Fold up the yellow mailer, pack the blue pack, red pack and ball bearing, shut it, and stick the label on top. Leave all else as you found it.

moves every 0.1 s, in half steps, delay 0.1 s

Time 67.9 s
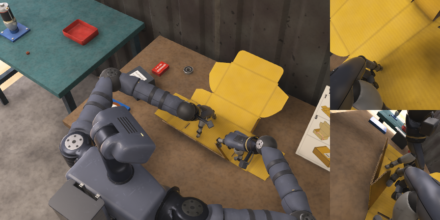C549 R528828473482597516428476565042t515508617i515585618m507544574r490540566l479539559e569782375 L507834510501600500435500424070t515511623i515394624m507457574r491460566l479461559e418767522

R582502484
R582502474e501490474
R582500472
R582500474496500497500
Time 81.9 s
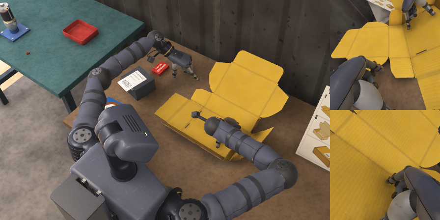C549 R526833496500600502565498576065t513489623i514596626m506544572r490540565l479540559e561773414 L488816567516598493410518540068t515510624i516396624m507457574r491460566l479461559e404773530

Rt503527504i502481501m500500497r500500497l501500497
Rt503523504i501488501m500500497r500500497 L504504501
Rt503519504i501493501m500500497r500500497l500500498
Rt503516503i501497500m500500497r500500497l500500498
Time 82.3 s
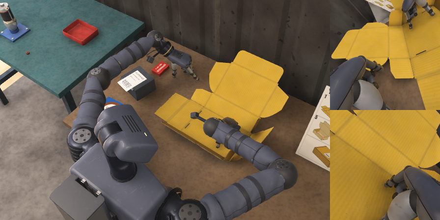C549 R526833496502600503564496576060t512491624i514587628m507544568r491540561l479540555e561773414 L488815566516598493410518540068t515510624i516396624m507457574r491460566l479461559e403772529

Rt503514503i501499500m500500497l500500498 Lt500499500i500501500
Rt503513503i501499500m500500497r499501498l500500498 L505504505t500491501i500509501
Rt503512503l500501498 Lt500487500i500512501
Rt503511503i501501500m500501498r499501499 Lt500488498i500514496
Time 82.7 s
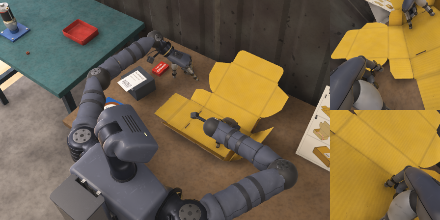C549 R526833496501600503564497576060t512491624i514588628m507544565r491540558l479540553e561773414 L488815566516598493410518540064t515507624i516399625m507457574r491460566l479461559e404772530

Rr500501499 Lt499490493i499510493
Rr500501499l500501499 Lt500492499i500508499m500500499
Lt501482501i501517499m500500497r500500498l500499498
Lt500501499i500500498m499500500r499500500l500499500
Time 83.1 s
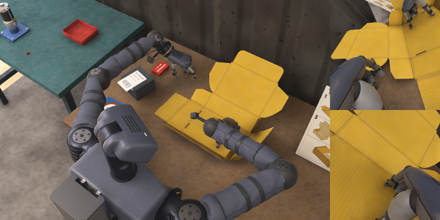C549 R526833496502600503564496576060t512492624i515589628m507545563r490541557l479541552e561773414 L488815566516598493410518540041t515492621i515415621m507457574r491460566l479461559e404772530

Rr500501499 L503504505t500498499i500501499
Lt500492500i500506498m500500499r500499498l500500499
Lt500505499i500495498m500500501r500500501l500501501
Lt500503498i500496500
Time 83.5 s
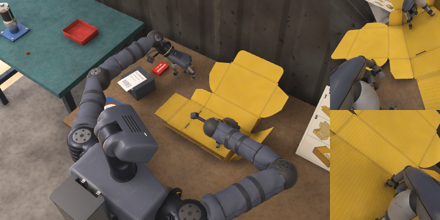C549 R526833496502600503564496576060t512492624i515589628m507545563r490542556l478542551e561773414 L488815566516598493410518540032t515486622i516421621m506457574r490460565l479460559e404772530

Lt500497497i500502500m500500499r500500499l500500499
L511520504500502502500t501483496i501516497m500500497r500500497l501500497
L526546502500504502500t500502499i500499499m500499500r500499500l501500500
L534564502500504502500t500501500i500498500m500500499r500499500l501500500
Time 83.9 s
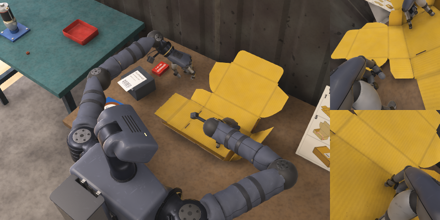C549 R526833496502600503564497576060t512492624i515589628m507545563r490542556l478542551e561773414 L488816566516598493410517541025t516481620i516425619m506457572r490460564l478461558e405773529

L534566504499504504500t500507497i500497494m500500502r500500502l500500502
L523556496500510502500t499500488i500499489
L510544479498516500500t497507497i499491501m500500502
L492524466499518496500t500509502e471508501
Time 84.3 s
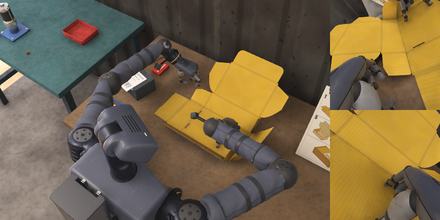C549 R526833496501600503564497576060t512492624i515589628m507545563r490542556l478542551e561773414 L494829565514599492412516546027t516483615i516425613m506457573r490460565l479461559e414779528

L476506453501522492500t500508506i500491508e436502505
L475502435506520487500i500488504e408506502
L480494426514514480500i500484503
L490498419522508477500t499500500i500479504
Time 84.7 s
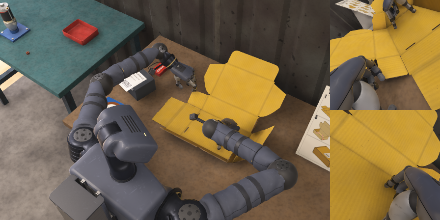C549 R526833495503600504564495577060t504490622i514586628m507545563r490542556l478542551e561773413 L489828558522597494419522555034t515492617i515428616m506457574r490460566l479461559e402779529

R506544501 L503514411528502480500t500500499i500475504
L526526411523500486500i500469505
L549534419513502494500i499460505
L572542435506502501500i499454505e529504507
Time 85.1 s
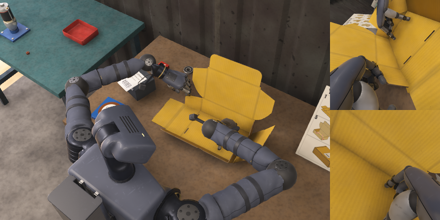C549 R525833495504600503564495577060t504491622i513587628m507545563r490542556l478542551e561773414 L487821545540591513423526558028t515492617i518440611m506457574r490460566l479461559e380779526

R508542503 L583550454501502504500i499460502e556502514
L570512482i499506499e553498511
R504544501 L559506498t500500501i499517501
R502544502 L560510517i499518502
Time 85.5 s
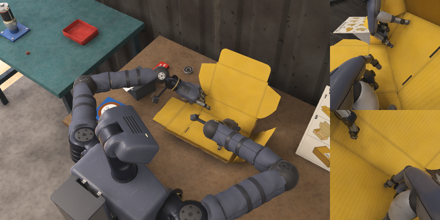C549 R526833495503600504564495577061t506490622i515586628m507545563r490542556l478542551e561773413 L502826533541590515424524560050t515492617i516396617m506457574r490460566l479461559e389780528

L561512533i500509500
L543514532t499500500
L519510520t500501500
L485502495t498500500
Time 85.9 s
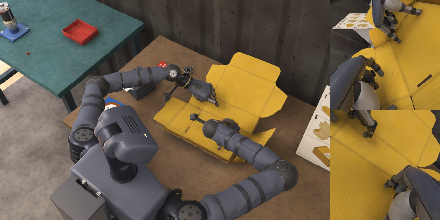C549 R526833495503600504564495577061t505490622i514586628m507545563r490542556l478542551e561773413 L513827537541590515424524560041t515492618i515414618m506457574r490460566l479461559e401782528

R504544501 L448492475t499500499
L421488476495500503500t500500499e419476496
L410492494491502507500t501500500
L409496511484506511500
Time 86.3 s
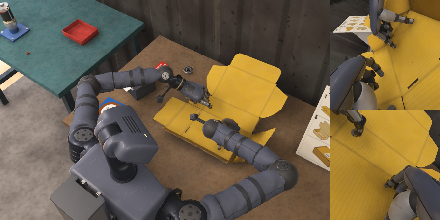C549 R526833495503600504564495577061t505490622i514587628m507545563r490542556l478542551e561773413 L502825533540590515423524560041t514491617i515415618m506457574r490460566l479461559e390779528

L409498521477508518500
L412500529474508520500
L411504531472508522500e475490494
L409510521474508520500e467486490
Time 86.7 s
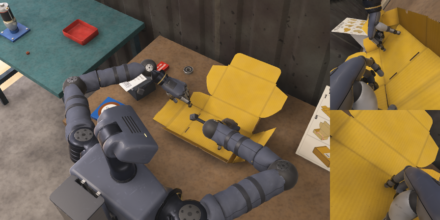C549 R526833495503600504564495577061t505490622i514587628m507545563r490542556l478542551e561773413 L481823535530595500424524560041t515492617i515415618m506457574r490460566l479461559e377778525

L410516507481506513500
L416518481488504508500
L426518459493502507500
L443520441
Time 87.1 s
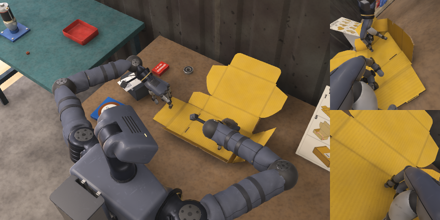C549 R526833495503600504564495577061t505490622i514586628m507545563r490542556l478542551e561773413 L460825534520597486424525560041t515492617i515415618m506457574r490460566l479461559e367776521

L459526432
L486538429
L518552432
L536534466
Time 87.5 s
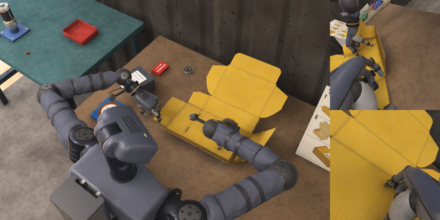C549 R526833495503600504564495577061t505490622i514587628m507545563r490542556l478542551e561773413 L450830518519597485423524560041t515492617i515415618m506457574r490460566l479461559e354775515

L539502509
L546490536i500495501e540504525
L552486552i499492501e548502529
L554488550i498489501
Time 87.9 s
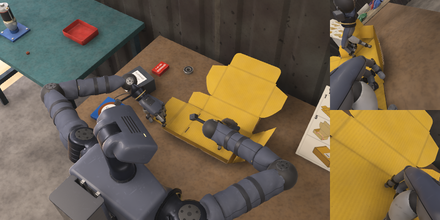C549 R526833495503600504564495577061t504490622i513587628m507545563r490542556l478542551e561773414 L457831517518597485423524560037t515492617i516422617m506457574r490460566l479461559e359776518

L557494548i498488501
L560498541i499497500
L564502529i500502500
L565502511
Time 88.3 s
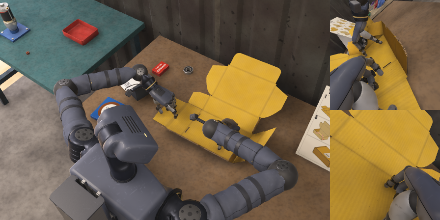C549 R526833495503600504564495577061t505490622i514587628m507545563r490542556l478542551e561773413 L468829525519597484424524560042t515492617i514411618m506457574r490460566l479461559e371778523

L566500495
L560500480e539500511
L553500466e531492509
L538500454
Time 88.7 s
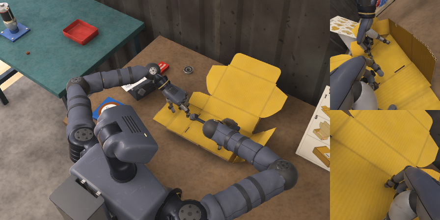C549 R526833495503600504564495577061t505490622i514587628m507545563r490542556l478542551e561773413 L482828524518597485424524560041t515492617i515414618m506457574r490460566l479461559e382779526

L525500448
L514504444
L502510443
L497512461
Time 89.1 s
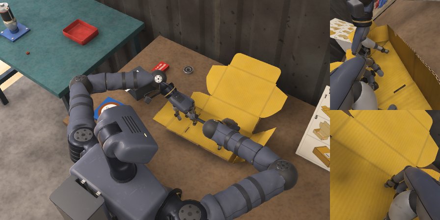C549 R526833495503600504564495577061t505490622i514587628m507545563r490542556l478542551e561773414 L487827511519597485424524560041t515492617i515414618m506457574r490460566l479461559e384778527

L498508487
L502506502
hold
hold
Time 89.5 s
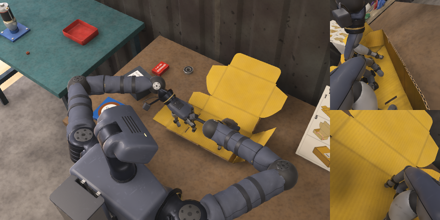C549 R526833495503600504564495577061t505490622i514587628m507545563r490542556l478542551e561773414 L486828505519597485424524560041t515492617i515414618m506457574r490460566l479461559e383779527

hold
hold
L505506507
L507508509
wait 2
L505500541
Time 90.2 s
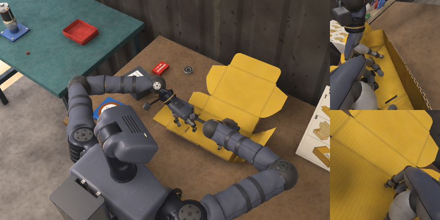C549 R526833495503600504564495577061t505490622i514587628m507545563r490542556l478542551e561773413 L486828505519597485424524560041t515492617i515414618m506457574r490460566l479461559e383779527

L503494578
L487498587e498496500
L472504582e488494498
L462504579e484496497
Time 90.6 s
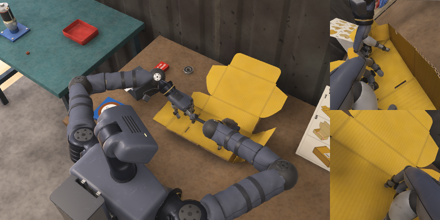C549 R526833495503600504564495577061t505490622i514587628m507545563r490542556l478542551e561773413 L485827517519597485424524560041t515492617i515414618m506457574r490460566l479461559e383779527

L460502578e486496498
L460502578501502504500
L460504578505502507500
L459506572508504512500
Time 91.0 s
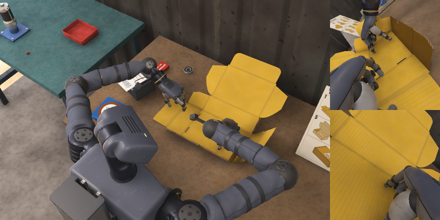C549 R526833495503600504564495577061t505490622i514587628m507545563r490542556l478542551e561773413 L475826534518597485424523560041t515492617i515414618m506457574r490460566l479461559e380778526

L457508563511506516500
L475508540508504512500
L495506517
hold
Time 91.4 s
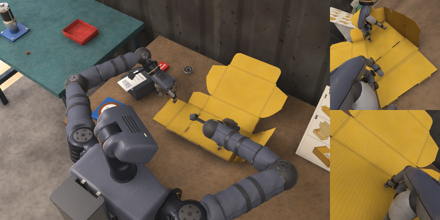C549 R526833495503600504564495577061t505490622i514587628m507545563r490542556l478542551e561773413 L466827546510599492424513564041t515492617i515414618m506457574r490460566l479461559e381776527

L505506505500500502500
L508506510500498502500
L530504536497486504500
L556502563497472506500e553494511
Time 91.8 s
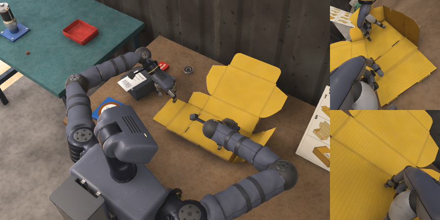C549 R526833495503600504564495577061t505490622i514587628m507545563r490542556l478542551e561773413 L466827546509599492424512564041t515492617i515414618m506457574r490460566l479461559e381776527

L569504571497468506500e567490512
L569506569499468508500
L572518555498468514500
L571534537499470520500
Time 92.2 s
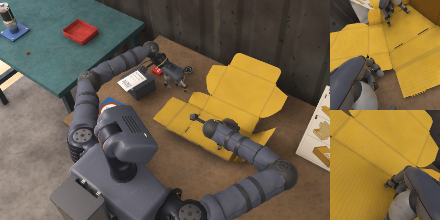C549 R526833495503600504564495577061t505490622i514587628m507545563r490542556l478542551e561773414 L479826559507599492411510545041t515492617i515414618m506457574r490460566l479461559e396775529

L563540511501478518500
L548538490502486513500
L523526484499494504500
L502512488498500498500
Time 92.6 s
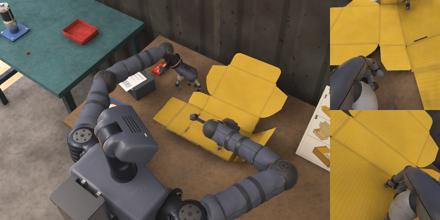C549 R526833495503600504564495577061t505490622i514587628m507545563r490542556l478542551e561773414 L491832561496600492404498529041t515492617i515414618m506457574r490460566l479461559e410776529

L493496493499506492500
L495486493500512488500
L495486493500516486500
L495490493500518488500i501501500e482498501
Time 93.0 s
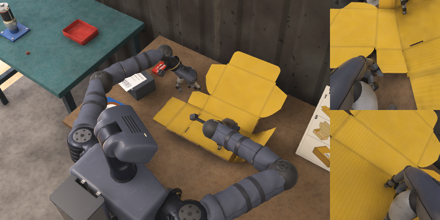C549 R526833495503600504564495577061t505490622i514587628m507545563r490542556l478542551e561773413 L490831558501600492406504533041t515492617i514414618m506457574r490460566l479461559e405777529

L493494493498518487500e480498499
L493496491498516487500
L492500488498516487500
L491502484500516486500
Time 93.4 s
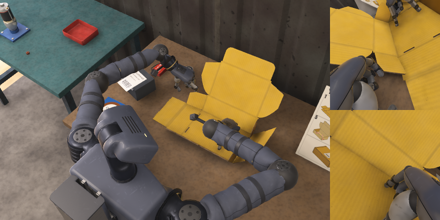C549 R526833495503600504564495577061t505490622i514587628m507545563r490542556l478542551e561773413 L488828555510599492412513545041t515492617i515414618m506457574r490460566l479461559e400777529

L487508471507512481500
L486512455516506476500
L489508445524500476500
L498500443526496478500
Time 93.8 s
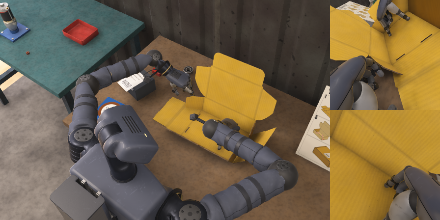C549 R526833495503600504564495577061t505490622i514587628m507545563r490542556l478542551e561773413 L485828548524597497418522553041t515492617i515415618m506457574r490460566l479461559e388780528

L514498446523494482500
L529502450521494485500e475490494
L543504461512498492500e506492503
L552504470i501499500e529498509
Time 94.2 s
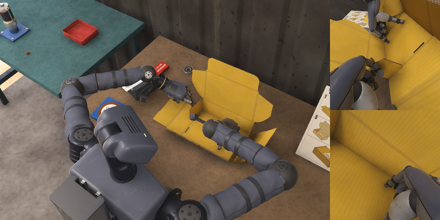C549 R526833495503600504564495577061t505490622i514587628m507545563r490542556l478542551e561773413 L487826535538591517419524554040t515492617i515416618m506457574r490460566l479461559e376779525

L558508480e543502511
L559510490i500498500e549500512
L560512502
L561512513500500500500
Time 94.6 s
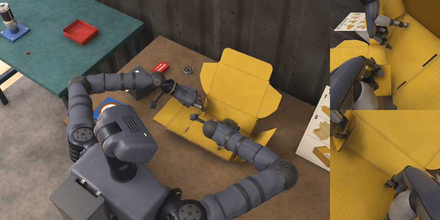C549 R526833495503600504564495577061t505490622i514587628m507545563r490542556l478542551e561773414 L499826529539590518420524555040t515492617i516415618m506457574r490460566l479461559e385778527

L556512528
L546514536
L527512529i499499500
hold
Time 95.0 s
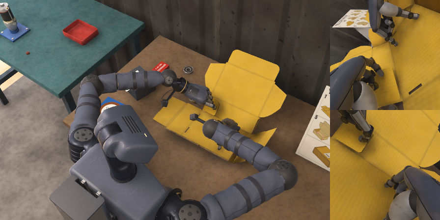C549 R526833495503600504564495577061t505490622i514587628m507545563r490542556l478542551e561773414 L510828533539590518420524555041t515492617i516414618m506457574r490460566l479461559e396781528

hold
hold
hold
hold
hold
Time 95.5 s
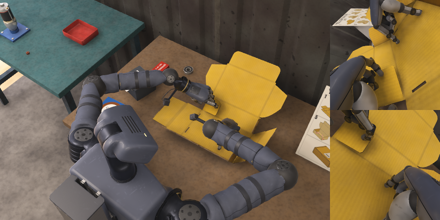C549 R526833495503600504564495577061t505490622i514587628m507545563r490542556l478542551e561773414 L511828534540590518420524555041t515492617i515414618m506457574r490460566l479461559e397782528

L505508507
Li500501501
hold
hold
hold
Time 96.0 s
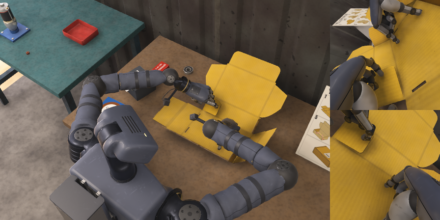C549 R526833495503600504564495577061t505490622i514587628m507545563r490542556l478542551e561773414 L511828534540590518420524555041t515492617i515414619m506457574r490460566l479461559e397782528

L471498483
L435490462498500502500i501501499e426474495
L415488475493500505500
Rt510513504i502501500r500501500 L409492496488502508500i500500499
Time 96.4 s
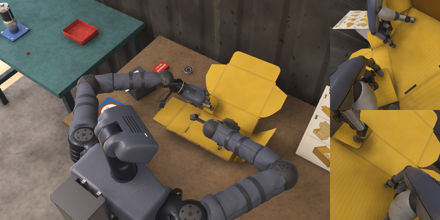C549 R526833495503600504564495577061t505490622i514587628m507545563r490542556l478542551e561773414 L503826530539590518420524555041t515492617i515415619m506457574r490460566l479461559e389779528

L409496511480506513500
L410500517473508518500
Rt510519505i502496500 L409502523470508519500
Rt510523505i502492500 L409504523473508518500
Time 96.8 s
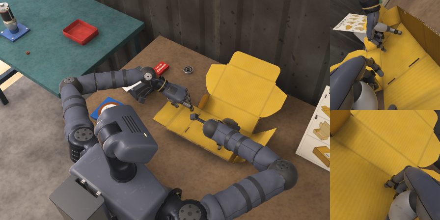C549 R526833495503600504564495577061t505489622i514586628m507545563r490543556l478542551e561773414 L482825529532595505419524554041t515492617i515415618m506457574r490460566l479461559e374777524

Rt509520505i501496500 L409510509477508514500e456486482
Rt509517505i501499500 L413516489484506511500
Rt510515505i502501500 L423516464491502507500
Rt510514505i502502500 L436518446493502505500
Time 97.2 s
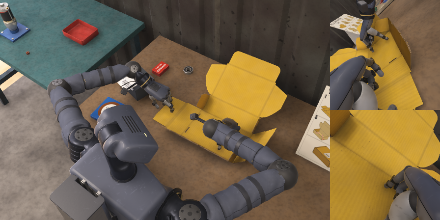C549 R526833495503600504564495577061t505489622i514585628m507545563r490543556l478542551e561773414 L461826529522597489420524555041t515492617i515415618m506457574r490460566l479461559e363775520

Rt510521505i502495500 L455522433
L474530427
Rt510518505i502497500 L504542430
Rt510517505i502499500 L530548442
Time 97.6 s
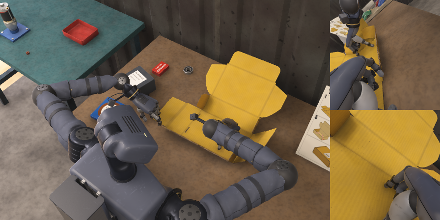C549 R526833495503600504564495577061t505489622i514585628m507545563r490543556l478542551e561773414 L449830513520597486420524555041t515492617i515415618m506457574r490460566l479461559e351773512

Rt510522505i502494500 L542520483
Rt509523505i501492500 L539500521
Rt509522505i501493500 L544492548t501502501
Rt510521505i502494500 L547490555r500499501e544508528
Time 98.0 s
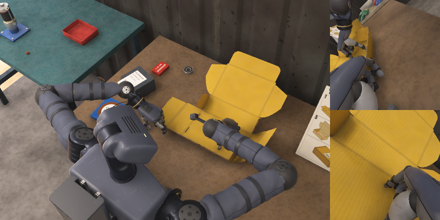C549 R526833495503600504564495577061t505490622i514586628m507545563r490543556l478542551e561773414 L455832508519597487420523555040t515491617i515415618m506457574r490460565l479461559e354775514

L549492555e548504529
L552494552e548506527
L558498539m501500500e550510525
L565500525t500499500e553510523
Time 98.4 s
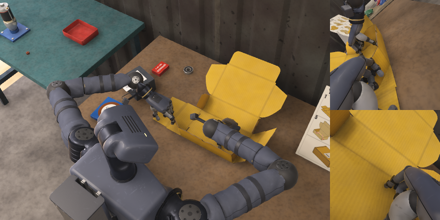C549 R526833495503600504564495577061t505489622i514585628m507545563r490543556l478542551e561773414 L465830518519597486420524555041t515492617i515415618m506457574r490460566l479461559e364777520

L567502510e553506521
L566502493
L559500476i500498501m499500500
L551498464
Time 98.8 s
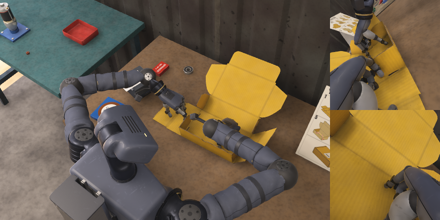C549 R526833495503600504564495577061t505489622i514585628m507545563r490543556l478542551e561773414 L479829519519597486420524555040t516492617i515415618m507457574r490460566l479461559e377779525

L536498454
L526500446i500499500
L512506441e500490502
L501512445
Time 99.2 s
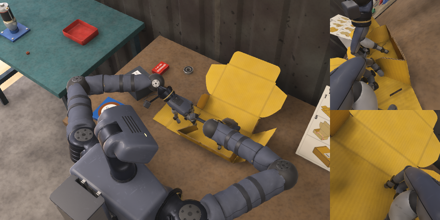C549 R526833495503600504564495577061t505489622i514585628m507545563r490543556l478542551e561773414 L487828508519597486420524555041t515492617i515414619m506457574r490460566l479461559e382779527

L499510469
L502506500i500500499
L503500541
L498494573
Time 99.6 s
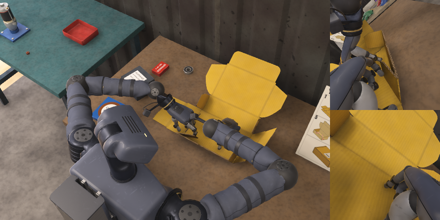C549 R526833495503600504564495577061t505489622i514585628m507545563r490543556l478542551e561773414 L486829500520597486420524555041t516492617i515414619m506457574r490460566l479461559e382778527

L482496582
L464502579
L456504576
L454502575e471494491
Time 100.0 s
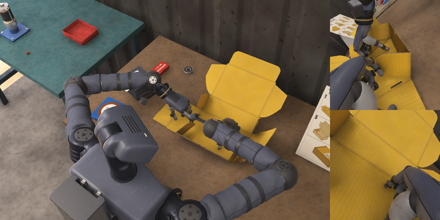C549 R526833495503600504564495577061t505489622i514585628m507545563r490543556l478542551e561773414 L482827516520597486420524555041t516492617i515414618m506457574r490460566l479461559e378779526

L455502573501500504500e481488495
L455504573505502509500e490488498
L454506569508504514500e492486499
L453506561509506516500
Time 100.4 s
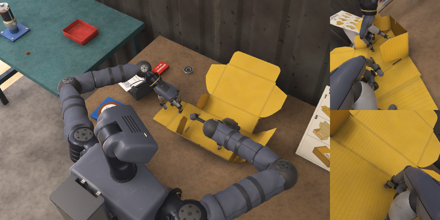C549 R526833495503600504564495577061t505489622i514585628m507545563r490543556l478542551e561773414 L471827531517598488420521556041t516492617i515414618m506457574r490460566l479461559e374777524

L471506538508504512500
L493506515
hold
hold
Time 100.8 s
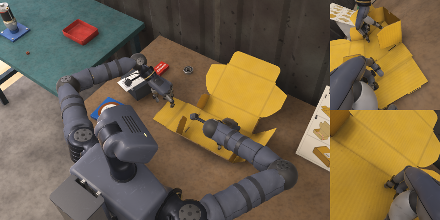C549 R526833495503600504564495577061t505490622i514585628m507545563r490543556l478542551e561773414 L463827539510599493420512558041t516492617i515414618m506457574r490460566l479461559e373775524

hold
hold
L506504503
hold
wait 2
